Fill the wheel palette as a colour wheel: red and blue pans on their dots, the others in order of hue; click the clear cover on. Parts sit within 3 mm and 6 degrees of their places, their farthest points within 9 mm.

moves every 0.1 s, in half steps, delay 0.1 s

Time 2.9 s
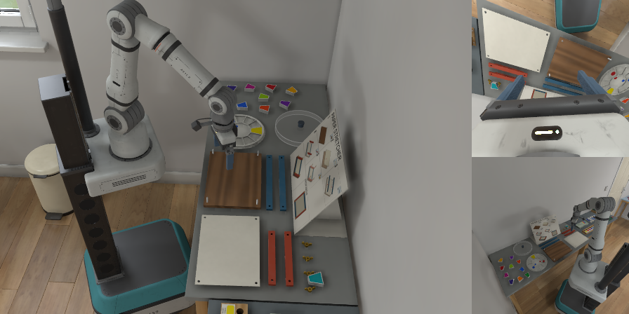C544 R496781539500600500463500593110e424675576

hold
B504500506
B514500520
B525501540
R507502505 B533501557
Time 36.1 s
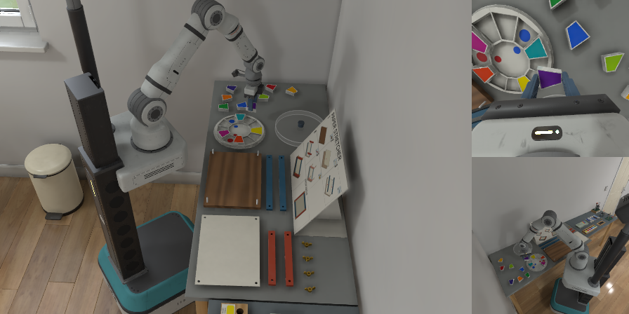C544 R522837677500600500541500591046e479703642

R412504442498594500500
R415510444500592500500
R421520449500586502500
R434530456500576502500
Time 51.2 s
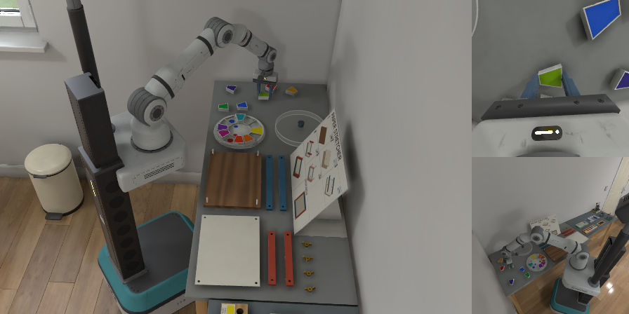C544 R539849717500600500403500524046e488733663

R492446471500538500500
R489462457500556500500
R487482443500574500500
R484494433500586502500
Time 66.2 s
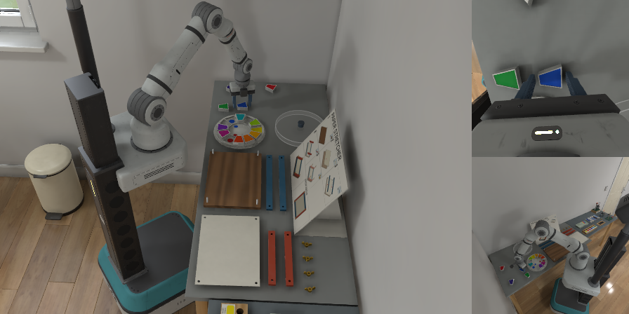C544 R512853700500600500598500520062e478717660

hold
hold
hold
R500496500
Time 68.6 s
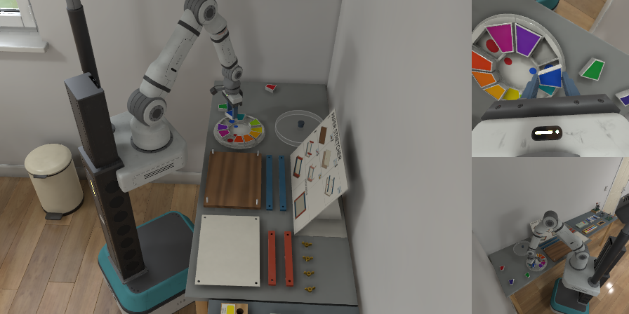C544 R501845673500600500453500588046e474701646

hold
hold
R498506498
R498512496
R500516496
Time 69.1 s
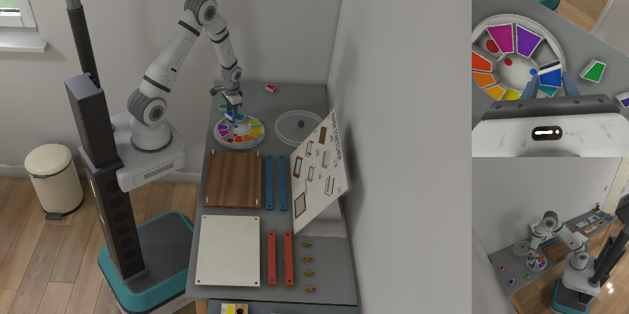C544 R501846673500600500453500588046e474701646

R500516498
R500516500
R500514500
R500510500
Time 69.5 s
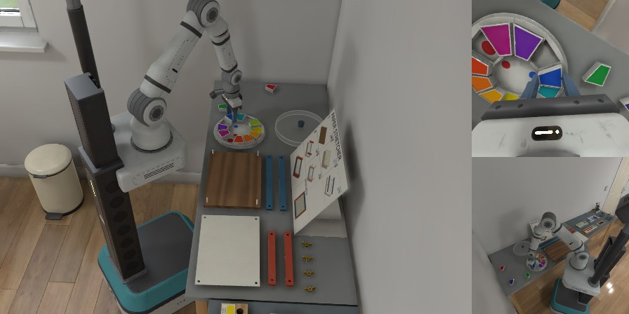C544 R501850673500600500453500588046e476704648

R500506500
hold
R500500500
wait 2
R500500500500500500516
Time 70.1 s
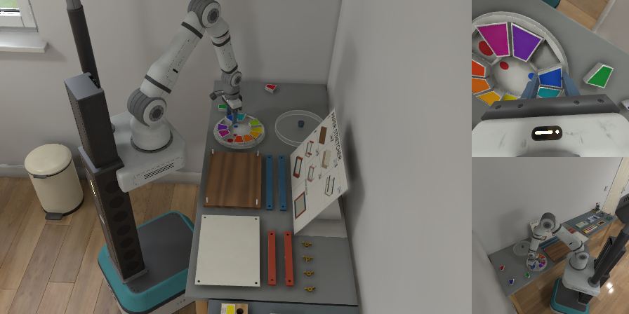C544 R501851673500600500453500588046e476705649

hold
hold
hold
R500492500
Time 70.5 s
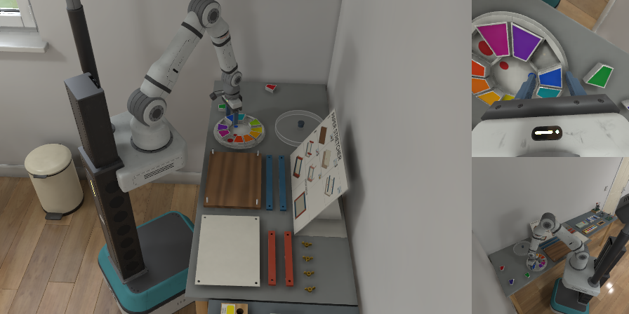C544 R501851673500600500453500588062e477705649

R500476498
R498462504500498500500
R498456516500494500500
R499458538500488500500
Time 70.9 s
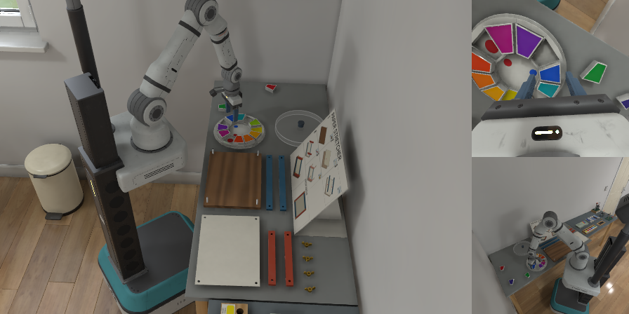C544 R501845673500600500452500588062e474702647

R497468561500480502500
R498480585500472502500
R497492605500466500500
R496498617500462500500
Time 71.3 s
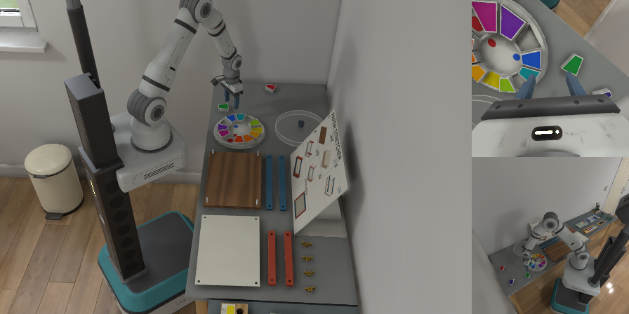C544 R500839689500600500438500578062e469700649

R496500619500462500500
R496504619502462500500
R496510617502462500500
R497520609500464500500
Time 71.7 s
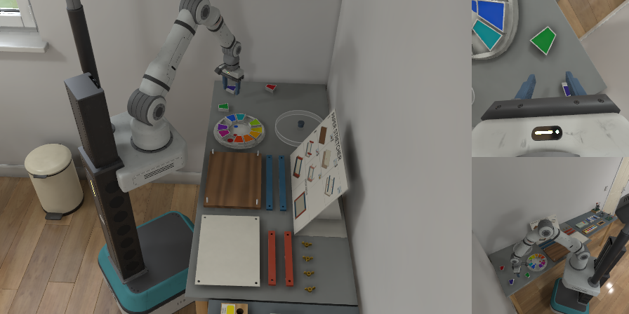C544 R500840715500600500418500557062e467709661

R497532595500470500500
R498534571502478500500
R499526544502486500500
R499514522502492500500
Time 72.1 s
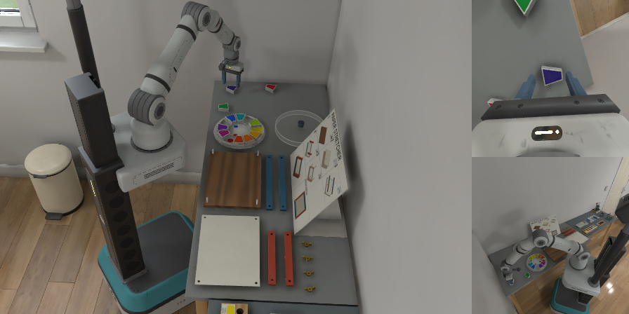C544 R499846733500600499408500539062e466723673

hold
hold
hold
hold
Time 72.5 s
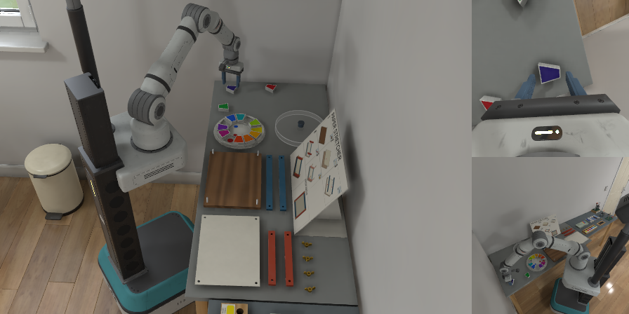C544 R499848735500600500407500537062e466725674

R502508500
R502518500
R500522500
R500522498
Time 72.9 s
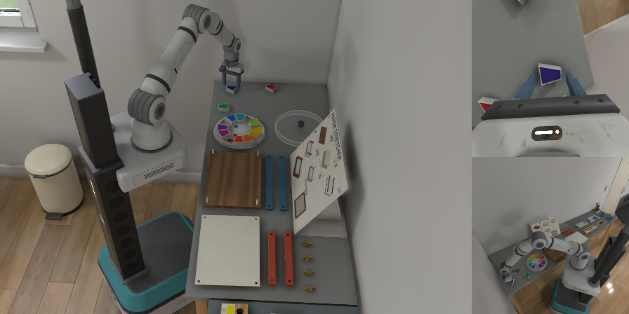C544 R499850735500600500407500537062e467727675

R500516498
R500510500
hold
hold
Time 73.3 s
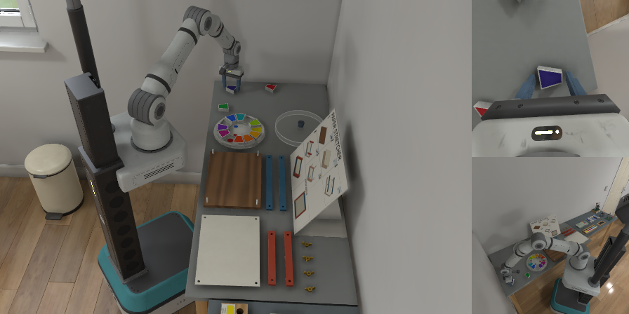C544 R499853735500600500407500537062e468729676

hold
R500500500500500500479
hold
hold
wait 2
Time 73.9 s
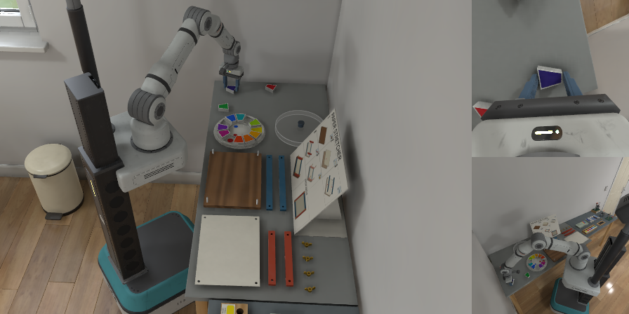C544 R499853735500600500407500537047e468729676

hold
R500488498
R500466498500500500492
R500446496500504500500
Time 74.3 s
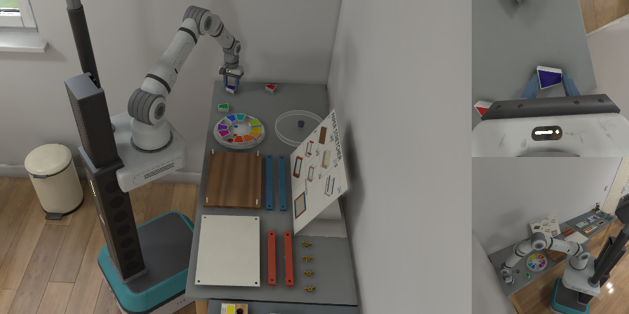C544 R499852735500600500407500537046e467728676

R499434490500512500500
R498440480500528500500
R496454466500546502500
R496472454500562502500
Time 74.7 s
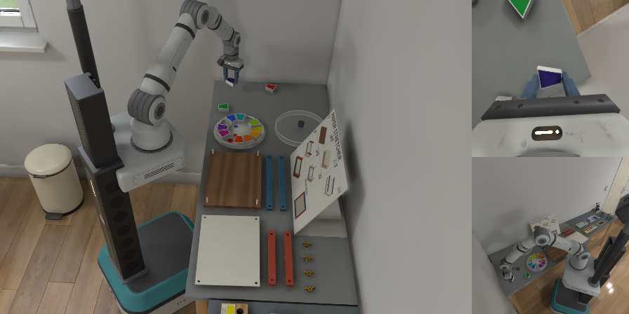C544 R499839732500600500414500551046e465719671

R497488444498578500500
R497498438498586500500
R494500436500588500500
R494500436500590500500
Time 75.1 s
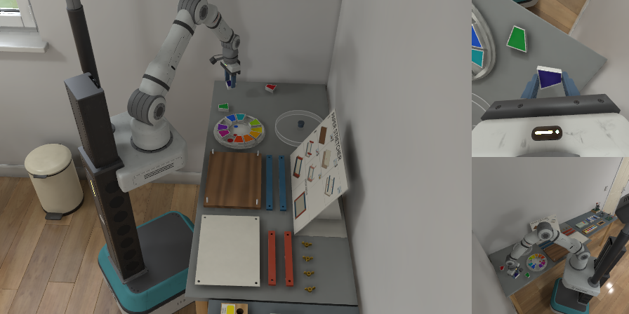C544 R498837719500600500457500590046e465711665

R494500434500590500500
R494500434500590502500
R494498436500590502500
R496498436498590500500
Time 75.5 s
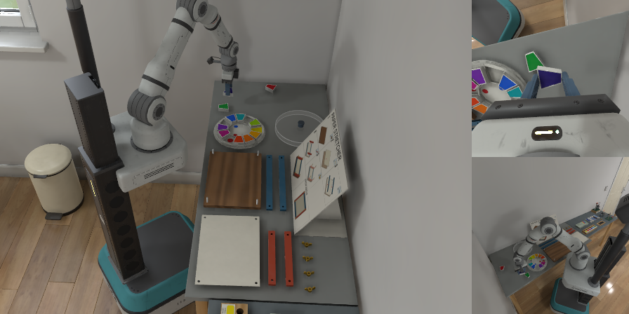C544 R497837705500600501524499597046e465705658

R494500436498590500500
R494500436500590500500
R494500434500590500500
R496498436500590500500
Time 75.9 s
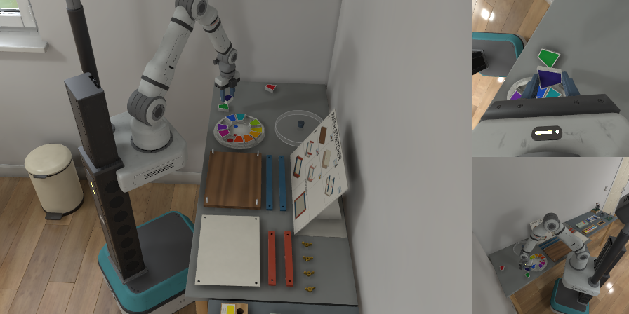C544 R496837691500600501580499561046e465700651

R496500436500590500500
R494504436500590500500
R494510436498588500500
R495520440498582500500
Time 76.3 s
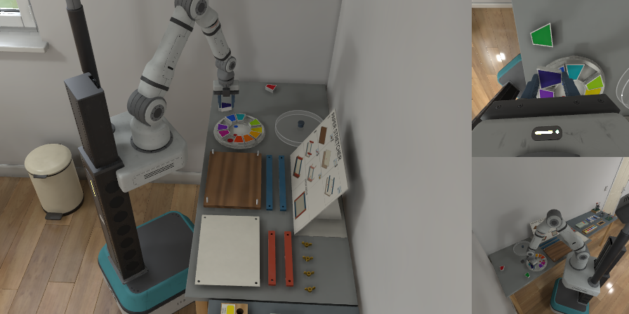C544 R495837677501600501600499497046e466696645

R496532448500570500500
R497532462500554500500
R499524476500534500500
R498514486500518500500
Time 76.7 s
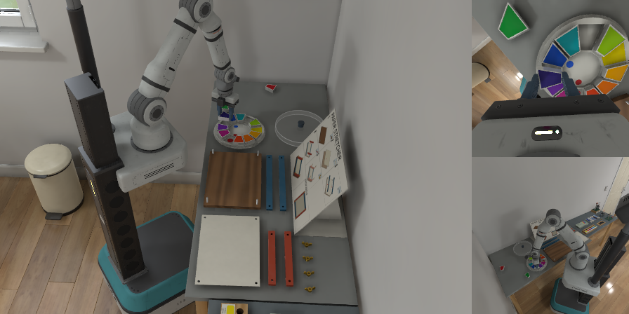C544 R494843667501600500587499451046e470697643

hold
hold
R500498502500500500500
hold
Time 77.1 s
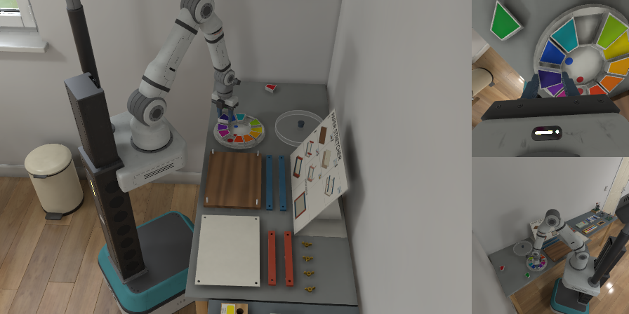C544 R494845666501600500585499447046e471698644

R500502500
R500510500
R500516502
R502518502
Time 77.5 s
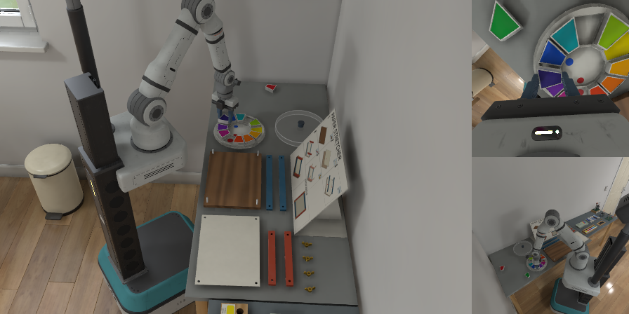C544 R494846666501600500585500447046e472699644

R500518500
R500516500
R500512500
R500510500
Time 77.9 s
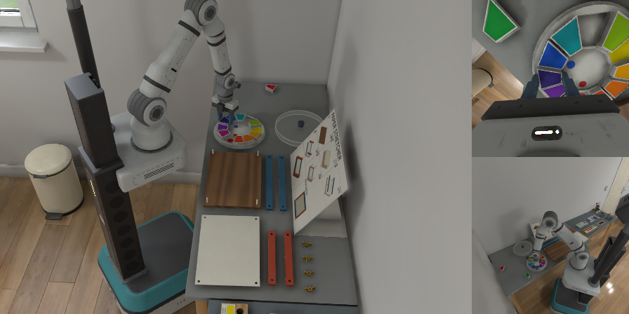C544 R494850666500600500585500447046e474702647

hold
hold
R500500500
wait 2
R500500500500500500516
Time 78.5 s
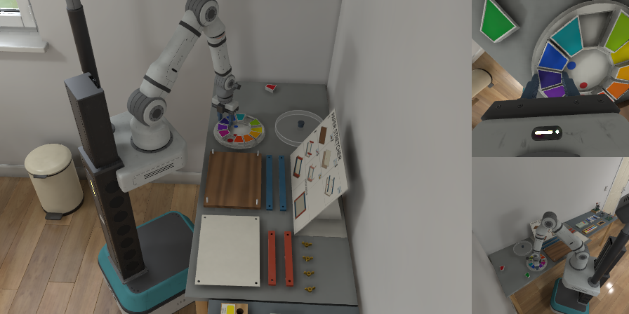C544 R494851666500600500585500447046e475703647

hold
hold
hold
hold
hold
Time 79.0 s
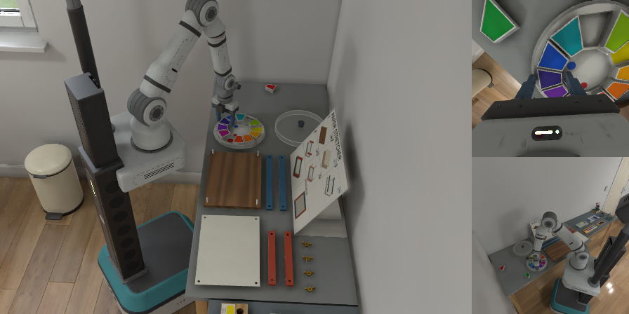C544 R494851666500600500585500447062e475703647

R500492500
R500478500
R498464504500496500500
R497456512500490500500
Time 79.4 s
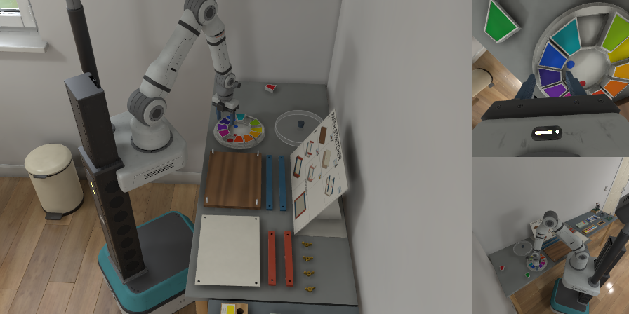C544 R494848667501600500585500447062e473701646

R496458531500480500500
R494468553500468500500
R491486574500456502500
R488502588500446502500
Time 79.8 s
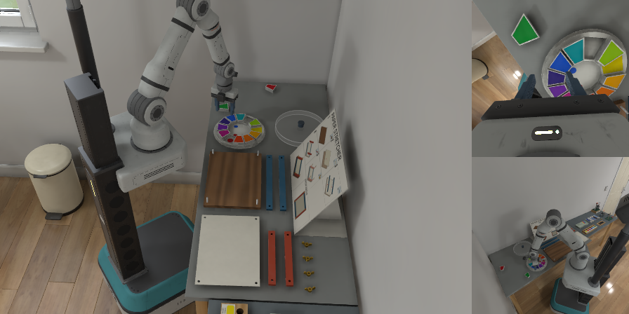C544 R493840675501600500593500464062e467696645

R489518590500446500500
R491532580500452500500
R493534559500464500500
R497524539500476500500
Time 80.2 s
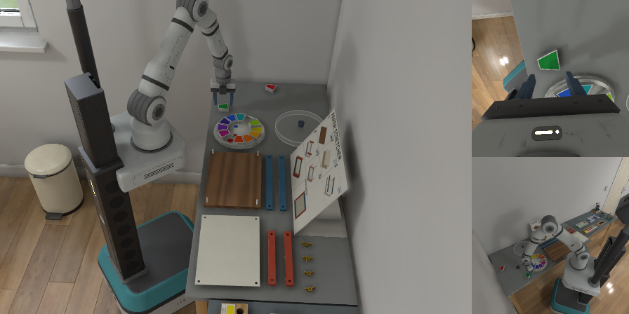C544 R491845693500600499600500502062e465703655

R496512521500486500500
hold
hold
hold
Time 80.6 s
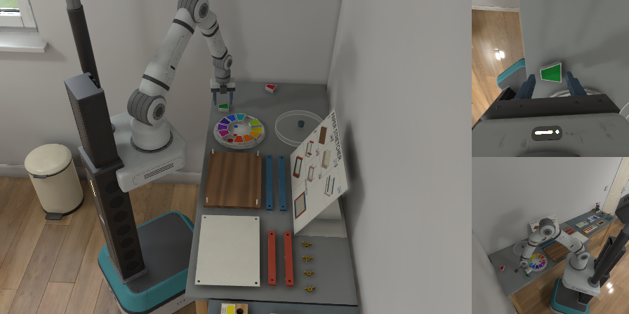C544 R490847697500600499599500510062e466707660

R500500500
R500502500
R502508500502502500500
R502516500
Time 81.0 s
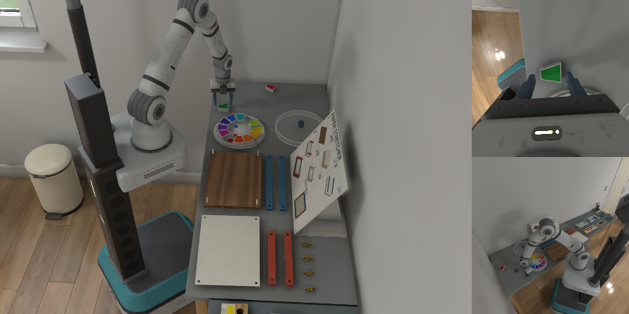C544 R490848697500600500599500510062e466707660

R500520500
R500520500
R500516500
R500510500
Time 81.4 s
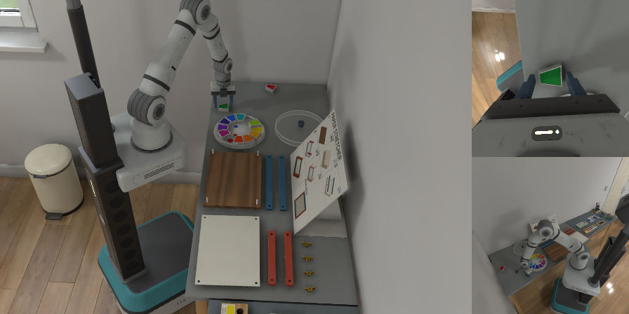C544 R491852697500600500600500509062e467709661

hold
hold
R500500500
hold
R500500500500500500479
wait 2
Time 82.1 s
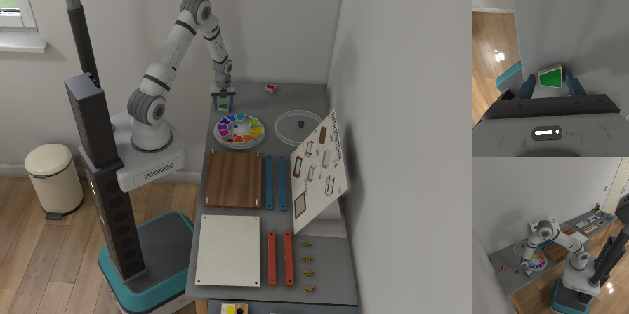C544 R491853697500600500600500509062e468711662

hold
hold
hold
R500496500500500500492
R500478500
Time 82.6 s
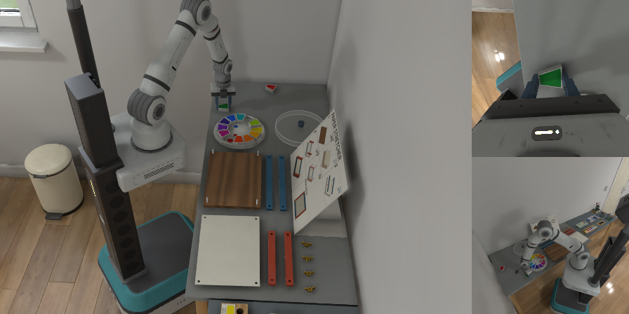C544 R491853697500600500600500509046e468711662

R500458498
R507442491500492500500
R520436481500482500500
R540448465500466500500
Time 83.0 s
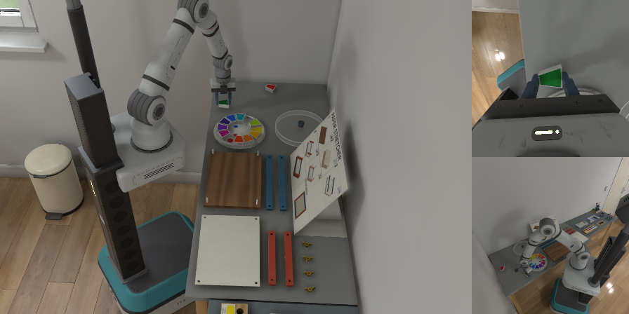C544 R491845697500600500599500512046e465705658

R559466451500448500500
R579488436500430500500
R590508427498422500500
R582526430498426500500
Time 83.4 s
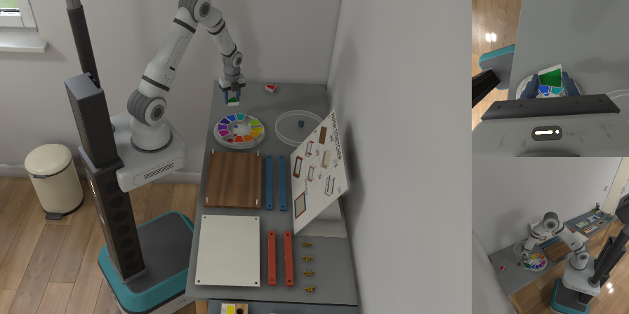C544 R503837686500600501588500547046e470700648

R568534442500438498500
R548530460500456498500
R529520476500472498500
R513508490
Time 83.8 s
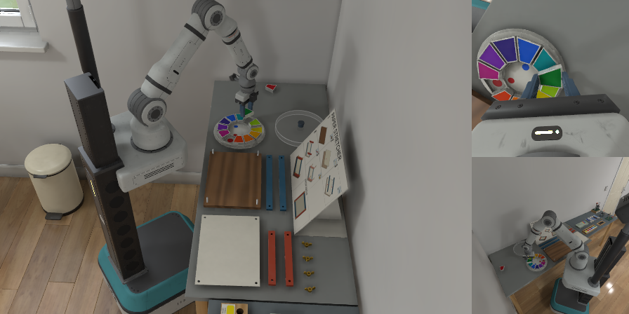C544 R518844674499600500558500581046e481705643

R504502498500496500500
hold
hold
R498504500
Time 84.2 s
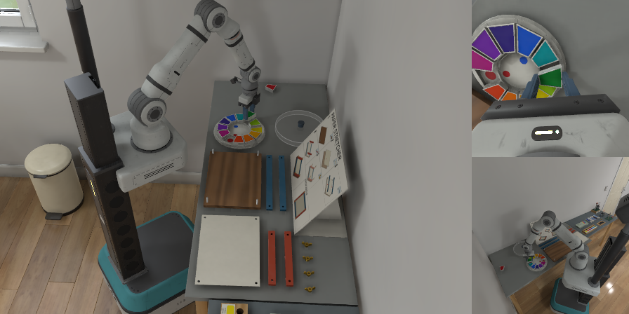C544 R520845672500600500553500585046e483706643

R496512498
R498518498500502500500
R500518500
R500516500
